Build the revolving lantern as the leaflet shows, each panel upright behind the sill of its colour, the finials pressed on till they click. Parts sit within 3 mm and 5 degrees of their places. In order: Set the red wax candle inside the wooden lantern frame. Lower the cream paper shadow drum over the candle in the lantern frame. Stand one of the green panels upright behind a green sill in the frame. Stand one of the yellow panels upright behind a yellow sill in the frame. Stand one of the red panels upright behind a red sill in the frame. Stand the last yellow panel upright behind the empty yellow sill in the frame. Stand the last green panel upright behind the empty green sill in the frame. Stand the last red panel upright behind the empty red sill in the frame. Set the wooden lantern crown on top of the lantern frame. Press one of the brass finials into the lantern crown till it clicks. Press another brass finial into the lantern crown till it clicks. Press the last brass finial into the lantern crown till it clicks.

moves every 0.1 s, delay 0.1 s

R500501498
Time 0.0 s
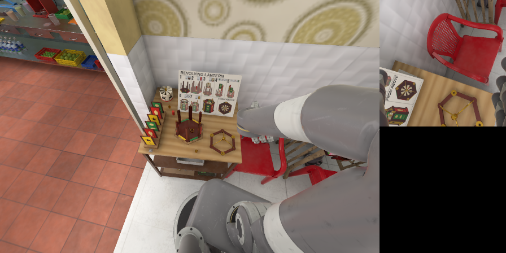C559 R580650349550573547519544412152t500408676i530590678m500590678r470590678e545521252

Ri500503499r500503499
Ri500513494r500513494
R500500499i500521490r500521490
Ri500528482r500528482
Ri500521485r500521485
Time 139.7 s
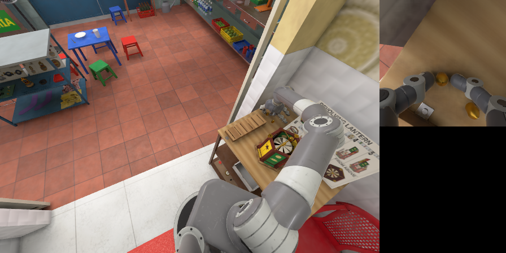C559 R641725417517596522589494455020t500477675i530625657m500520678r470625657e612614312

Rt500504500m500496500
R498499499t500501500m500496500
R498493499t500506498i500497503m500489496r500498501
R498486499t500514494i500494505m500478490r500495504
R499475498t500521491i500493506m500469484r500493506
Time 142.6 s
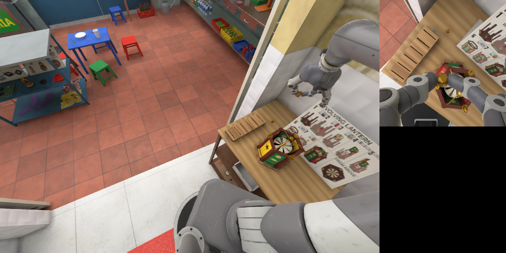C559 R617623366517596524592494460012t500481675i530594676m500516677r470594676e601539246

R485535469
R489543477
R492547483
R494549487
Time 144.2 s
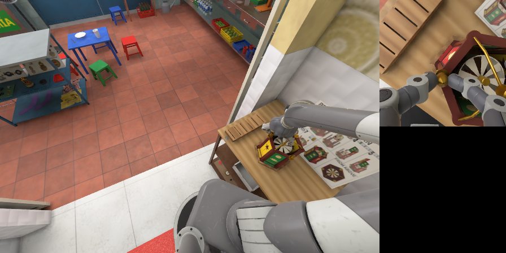C559 R610679350516596523592494461012t500481675i530594676m500516677r470594676e611549255

R500501498
R501503497
R500504498
R499504499
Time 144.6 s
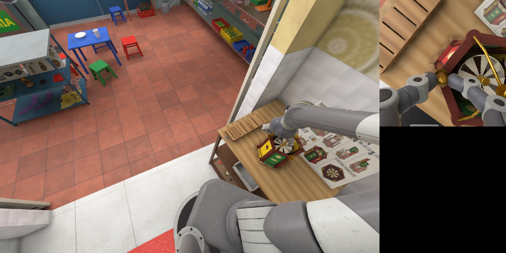C559 R610680350516596524592494461012t500481675i530594676m500516677r470594676e612549256

R499504499
R499504499
R499505499
R499505499
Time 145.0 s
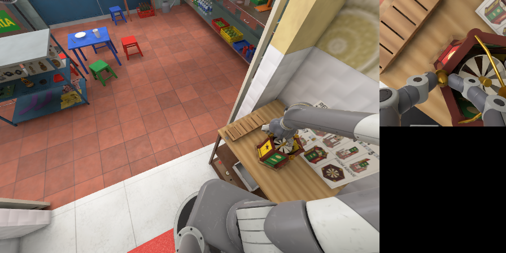C559 R610682350516596524592494461012t500481675i530594676m500517677r470594676e612550257

R499505499
R499506499
R499507499
R499508499
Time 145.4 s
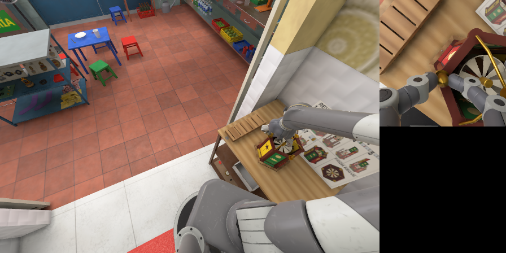C559 R610682350516596524592494461012t500481675i530594676m500517677r470594676e613551257

R500509499
R500510498
R500511498
R500501499
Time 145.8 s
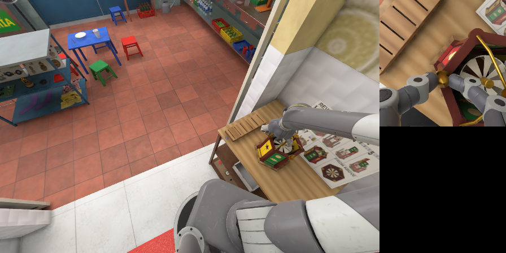C559 R610683351516596524592494461012t500482674i530594676m500517676r470594676e613551258

hold
hold
hold
hold
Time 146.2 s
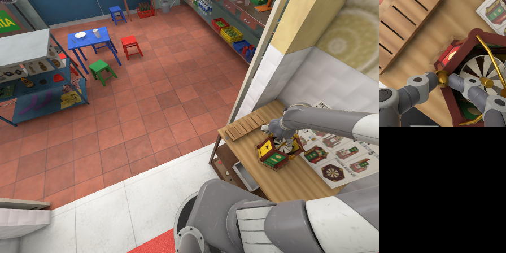C559 R610682350516596524592494461012t500482674i530594676m500517677r470594676e612550257

hold
Rt500512495m500481492
R500500498t500502499m500496499
R500495498t500499500m500501500
R500487499t500498500m500502500
R499476500500498500500t500497500m500503500
R500468500499495500500t500494500i500506497m500507500r500506497
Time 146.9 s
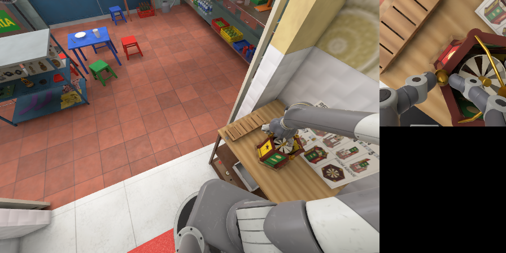C559 R610678350516596524592494462016t500480675i530594676m500518677r470594676e610547254

R503462504498491500500t500487501i500516491m500513501r500516491e506504491
R507461510497487500500t500488501i500517491r500521488e513511495
R513473516496486500500i500516490m500508501r500520488e520520507
R517487523497485500500t500495500i500514491m500504500r500516489
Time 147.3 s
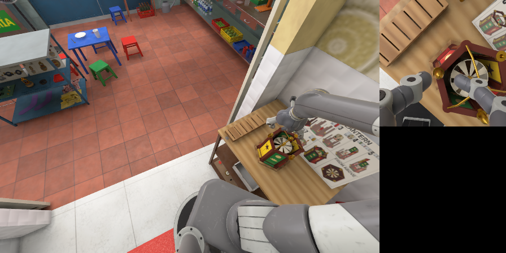C559 R613662353513597522597492476038t500469676i530609669m500530678r470611667e612548249

R519501527497484500500t500497500i500513491m500502500r500510492
R520511527497484499500i500510492
R519517524497484499500
R517519522498483499500i500503497r500503497
